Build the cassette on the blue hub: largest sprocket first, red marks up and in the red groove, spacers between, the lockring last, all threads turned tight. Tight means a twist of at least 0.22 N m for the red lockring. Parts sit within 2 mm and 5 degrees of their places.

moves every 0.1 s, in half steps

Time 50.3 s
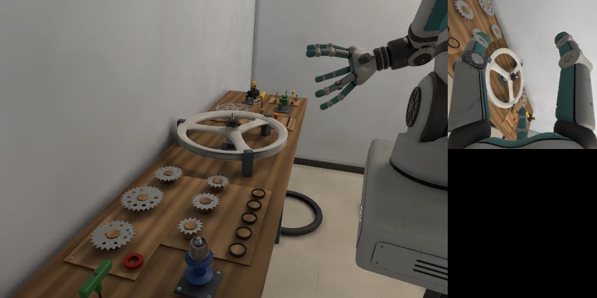C526 R569552477409535521512473595158t500410647i585472647m553573647r447573647l415472647e605456398

hold
R499502499
R499512499e500512500
R500526500e500528500
R500538500e499540499
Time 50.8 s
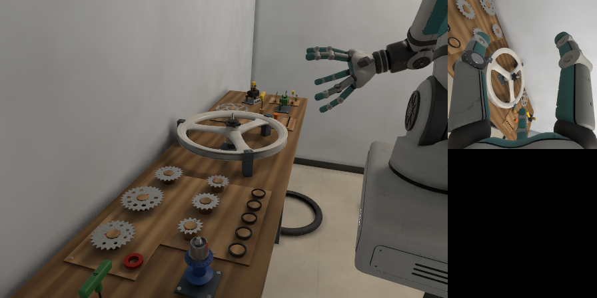C526 R569555477409535521512473595158t500410647i585472647m553573647r447573647l415472647e605458398

R500546500e501544501
R499552499e501546507
R499550499e501544507
R499542499e501542501
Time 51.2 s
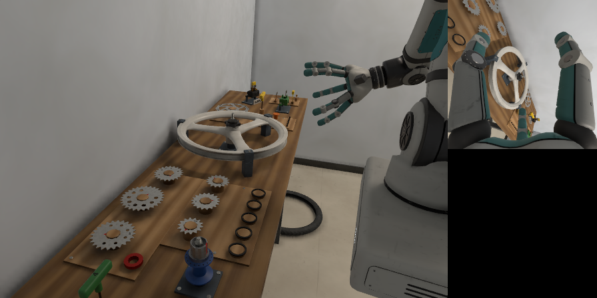C526 R569565477409535521511473595158t500410647i585472647m553573647r447573647l415472647e605468399

R500538500e499540499
R500540500e500542500
R500542500e500542500
R499542499e500542500
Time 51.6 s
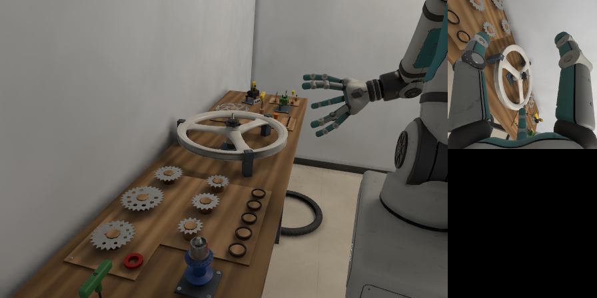C526 R569574478409535521512473595158t500410647i585472647m553573647r447573647l415472647e605477399

R499540499e499542499
R500538500e500542497
R500538500e500542497
R500540500e500542500
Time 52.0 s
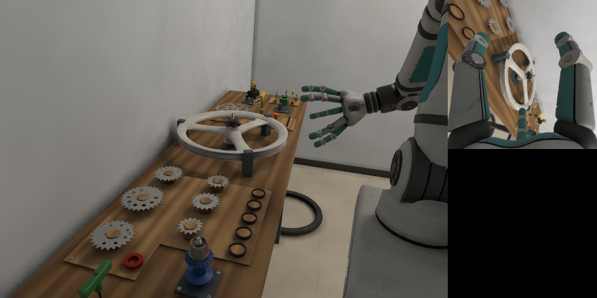C526 R569583478409535521512473595158t500410647i585472647m553573647r447573647l415472647e605486399

R499542499e500542500
R499538499e500542497
R500528497e496538490
R501516499e497526491
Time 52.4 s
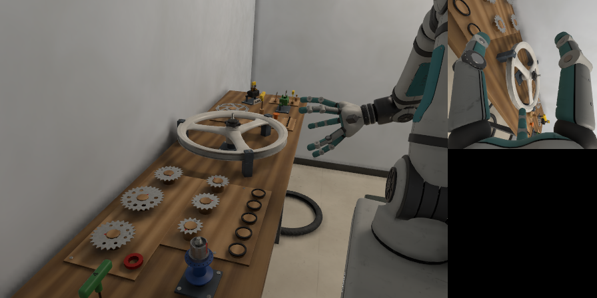C526 R569591477409535521512473595158t500410647i585472647m553573647r447573647l415472647e605494398

hold
hold
hold
hold
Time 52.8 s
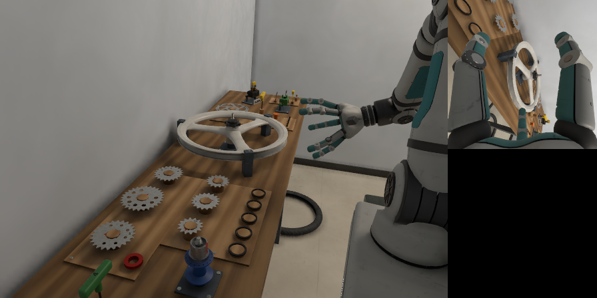C526 R569592477409535521512473595158t500410647i585472647m553573647r447573647l415472647e604496398

hold
R492502497500496497500t500503500i497501500m498498500r502498500l503501500
R482504495500492494500t500506500i494502500m496495500r504495500l506502500
R468508489499486490500t500509500i491503500m495492500r505492500l509503500
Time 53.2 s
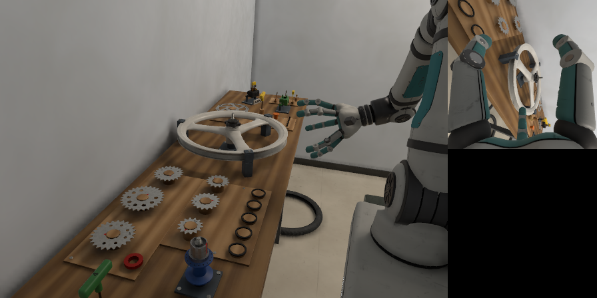C526 R567592477409538517507472596154t500415647i581474647m550569647r450569647l419474647e604496398

R455512485500480486500t500510500i490503500m494492500r506492500l510503500
R437516480502470479500t500509500i490503500m494491500r506491500l510503500
R421520473502460473500t500507500i496501500m498497500r502497500l504501500
R409522465505452465500t500505500i496501500m498497500r502497500l504501500
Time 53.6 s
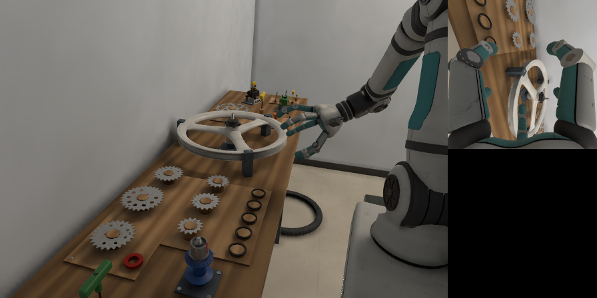C526 R552597471415553496479473594134t500426647i571477647m544561647r456561647l429477647e600495398

R401524462511448459500t500500501i497501500m498497500r502497500l503501500
R396520461519446459500t500507502i480507501m487483501r513483501l520507501
R395516462525444460500t500498500i499501500m499499500r501499500l501501500
R392508465531446463500t500501498i502499499m501502499r499502499l498499499
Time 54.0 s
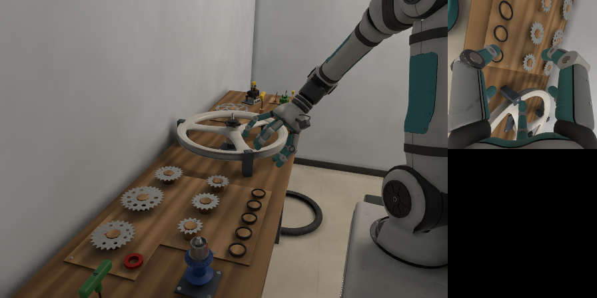C526 R531602463441578477436473572119t500428648i562480648m538553648r462553648l438480648e591495397

R389502465535446467500t500499498
R383494465540448473500i504499499
R381486464543450478500
R379478463543454484500l499500500
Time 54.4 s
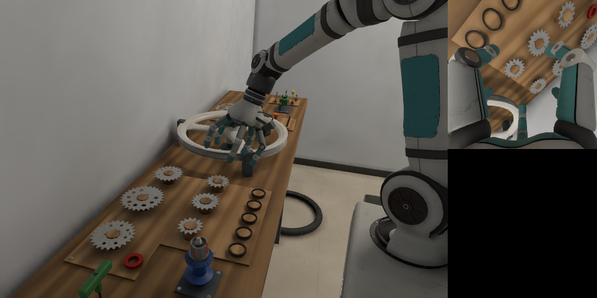C526 R506601456466593485410473534126t500429646i568478647m542558646r458558646l433478646e583495393

R381474459541458491500
R384470453538460497500
R388468449537462501500
R390470445534466504500
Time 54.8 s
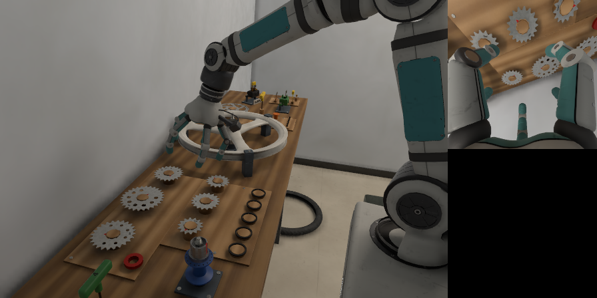C526 R481595446471596503404471498126t500429646i568478647m542558646r458558646l432478647e576495389

R393472442530468505500
R393480439527470505500
R394494444521472502500
R409532465507480490500
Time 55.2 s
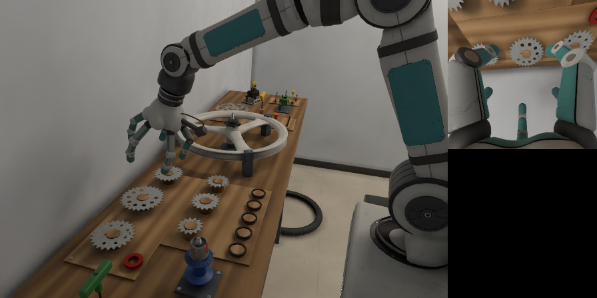C526 R458592434469594513408473473126t500429646i568478646m542558646r458558646l432478647e567498387

R427572492495488477500
R449590510487496466500
R469586513483500461500
R487570510487500469500
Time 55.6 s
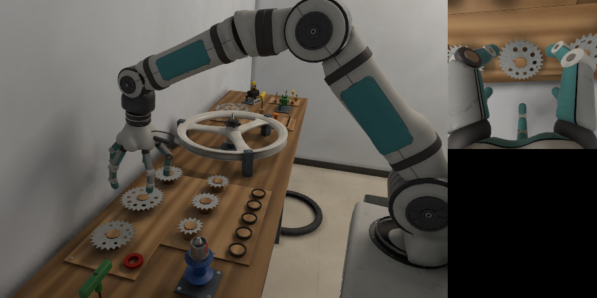C526 R449611435493600503404495471127t500429646i568478646m542558646r458558646l432478647e544512395

R498556504491500479500
R501536501
R501522501497500497500
R503508500
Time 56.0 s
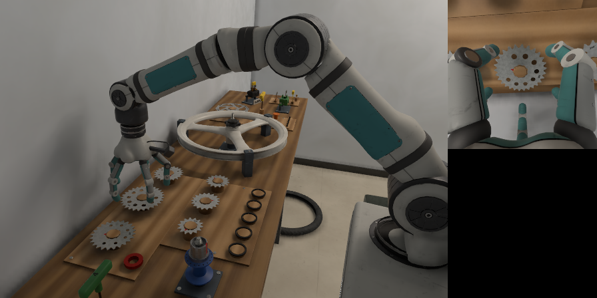C526 R449618435501600500404501471127t500429646i568478646m542558646r458558646l432478647e537520398

R503504500
hold
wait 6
R504496502
hold
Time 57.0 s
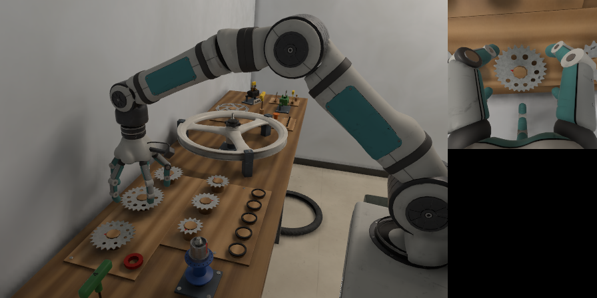C526 R449619435500600500404500471127t500429646i568478646m542558646r458558646l432478647e537520398

hold
hold
R504510504
R507522507501500501500
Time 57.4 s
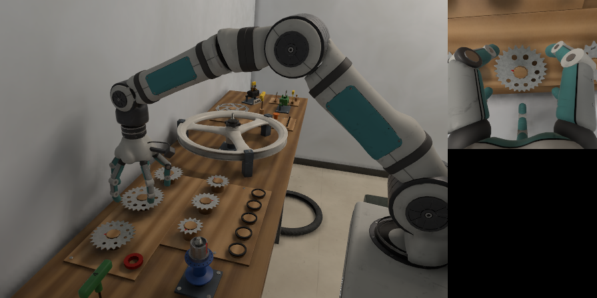C526 R449619435500600500404500471127t500429646i568478646m542558646r458558646l432478647e537520398

R506530506
R504532502
R501526501
R501518501
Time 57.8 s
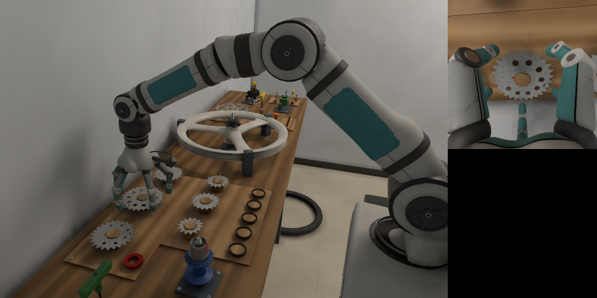C526 R449626436500600500404500471127t500429646i568478646m542558646r458558646l432478647e535522399

R503510500
hold
hold
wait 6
R501500501
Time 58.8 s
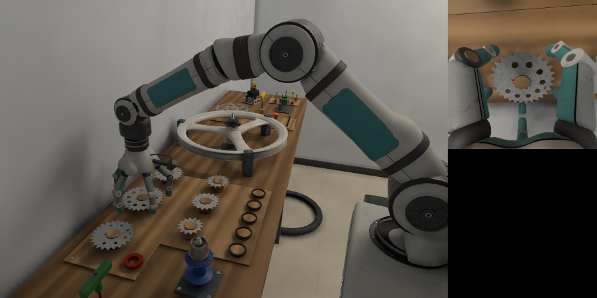C526 R449627436500600500404500471127t500429646i568478646m542558646r458558646l432478647e535522399

hold
R501500501
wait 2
Rt500504500i496501500m498497500r502497500l503501500
Rt500505500i495501500m497495500r503495500l505502500
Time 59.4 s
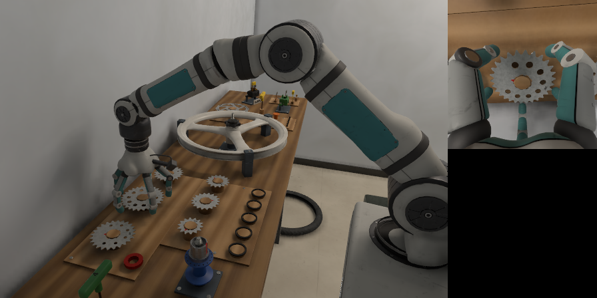C526 R449628436500600500404500471123t500431646i566479646m541556646r459556646l433478647e535522400

Rt500505500i495501500
Ri495502500m497496500r503496500l505502500
Rl504501500
Rt500502500
Rt500503500i499500500
Rt500502500i494502500m497495500r504495500l505502500
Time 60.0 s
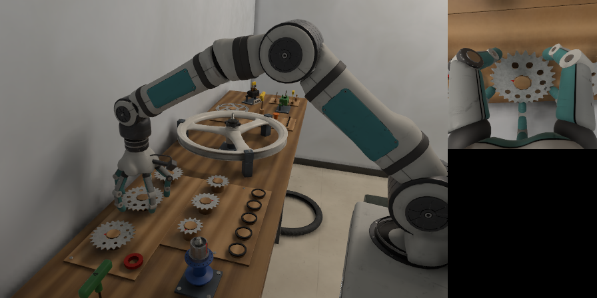C526 R449628436500600500404500471113t500435646i561480646m538552646r463552646l439480646e535522400

Ri493502500m496494500r504494500l506502500
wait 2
Rr503496500
Rm497496500
R503496500
R501490499
R503480497
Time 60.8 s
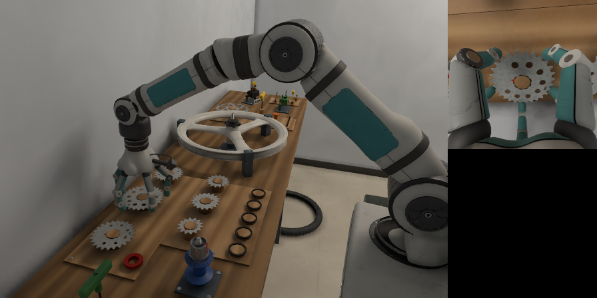C526 R449627436500600500404500471112t500434646i561480646m537551646r463551646l439480646e535522399

R507464493500502503500
R515446483501504507500
R525432471505510514500
R534428457508518526500
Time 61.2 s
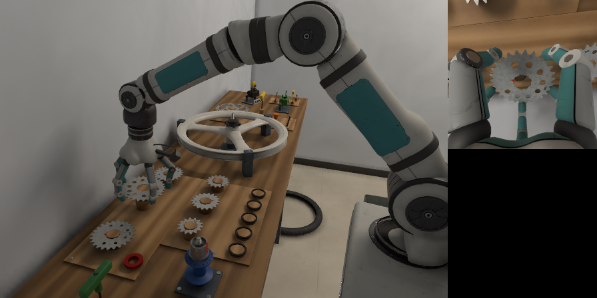C526 R452616432492600503403493476112t500434646i561480646m537551646r463551646l439480646e542514396

R542430446508526531500
R550436436505536537500
R554444429499542540500
R561454422492544538500
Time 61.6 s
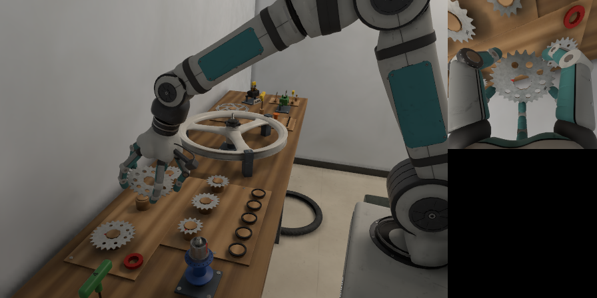C526 R462603418467594511406467502112t500434646i561480646m537551646r463551646l439480646e565498384

R563462418487542529500
R563472415478542518500
R562480414474544508500
R562486414472544499500
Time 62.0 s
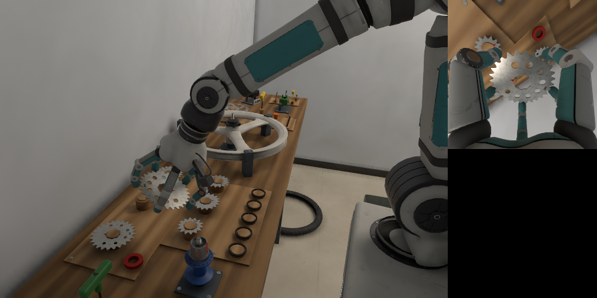C526 R475598399459591510417458537112t500434646i561480646m537551646r463551646l439480646e586492375

R562490414471542489500
R562494414471544478500
R557500418474544467500
R549510426480542461500
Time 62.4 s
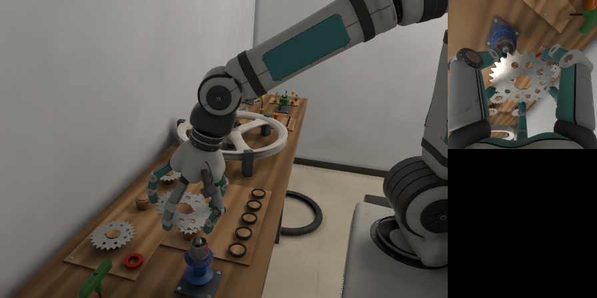C526 R487597381477597503429481568112t500434646i561480646m537551646r463551646l439480646e594492373

R540522440487536460500
R528534460491526464500
R516538476496516473500
R509532489498508486500
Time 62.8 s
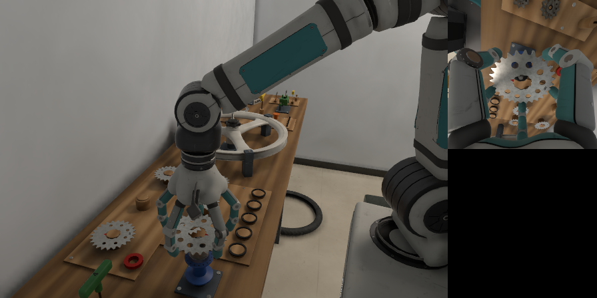C526 R493605373499600501440499580112t500434646i561480646m537551646r463551646l439480646e584492373

R504522496
R503512500499500499500
hold
R501498501
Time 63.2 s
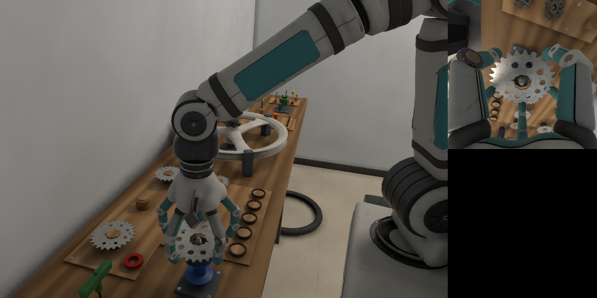C526 R493607372500600500441500580112t500434646i561480646m537551646r463551646l439480646e581493373

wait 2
Rm498495500
Rl506501500
hold
Rm497496500
Rl505502500
hold
R504500502
R506502503500498500500
R503504503
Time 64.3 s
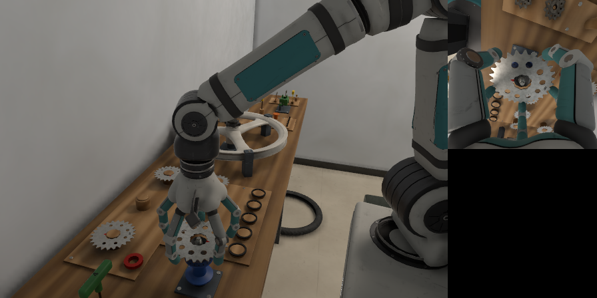C526 R493607373500600500440500580112t500434646i561480646m538551646r463551646l439479646e581493373

R503504503
R503504500
R503504500
R504502502
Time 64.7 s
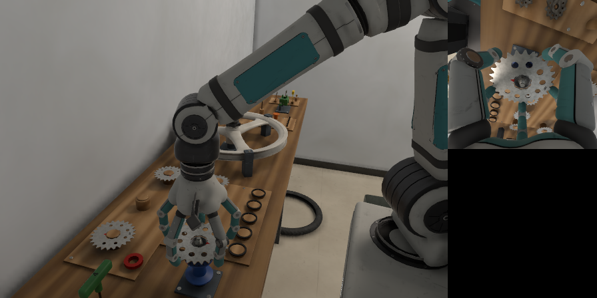C526 R493609373500600500440500580112t500434646i561480646m538551646r463551646l439479646e580493373

R503500503l505503500
hold
R500500500500502500500
R503500500500500500500l505502500
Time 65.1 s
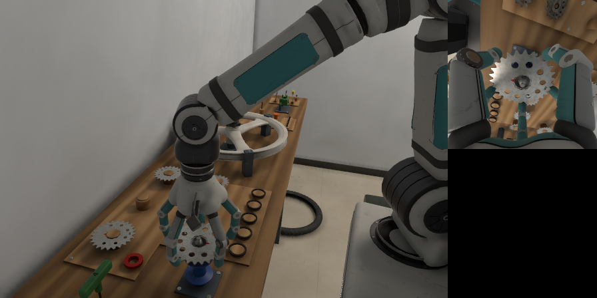C526 R493609373500600500440500580112t500434646i561480646m538551646r463551646l439480646e580493373

hold
hold
R501498501
hold
R501498499
R503498500
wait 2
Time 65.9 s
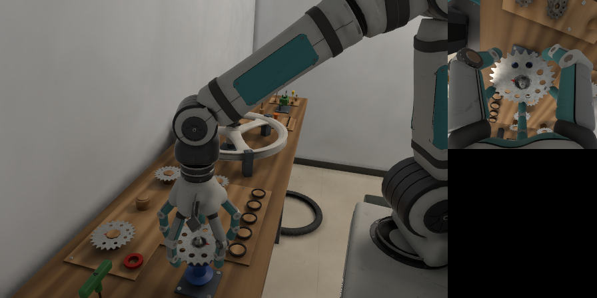C526 R493609373500600500440500580112t500434646i561480646m538551646r463551646l439480646e580493373

R501502501i495502500r503497500l505501500
R501506501t500501500i498501500m499498500r501499500l502501500
R503508503t500499500i501500500m500501500r499500500l499500500
R504506502r500501500
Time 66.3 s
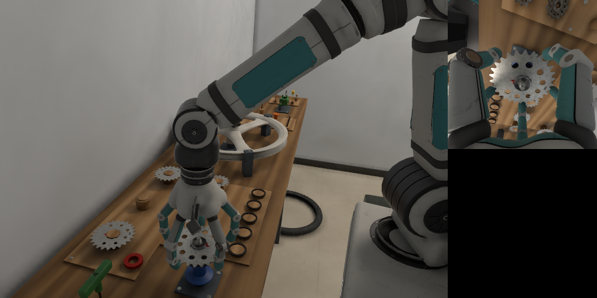C526 R493611373500600500440500580114t500434646i562479646m538552646r462551646l438479646e579493373

R503502500t500499500m501501500r499501500l499500500
Rt500499500i501500500l499500500
R501496501t500497500i502499500m502502500r499502500l498499500
R501492501t500496500i504499500m502503500r498503500l496499500
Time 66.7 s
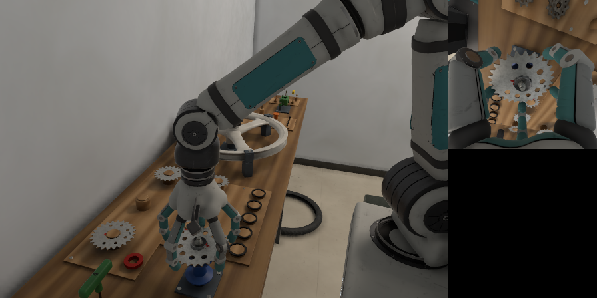C526 R494611373500600500440500580117t500432646i563479646m539553646r461553646l437479646e579493373

R501484501t500497500m502504500r497504500l496499500
R503480500t500499500r498503500
R503482500
R501486501
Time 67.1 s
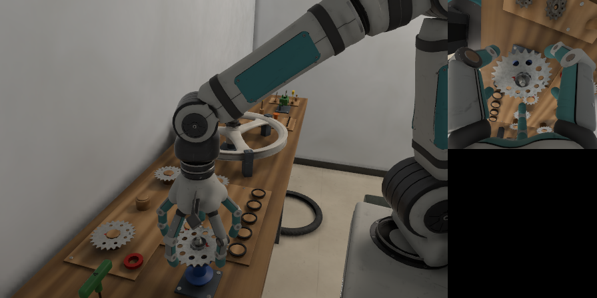C526 R494608373500600500440500580123t500430646i566478646m541556646r459556646l434478646e581493373

hold
hold
hold
R506484503t500506500i496501500m498497500r503497500l504502500
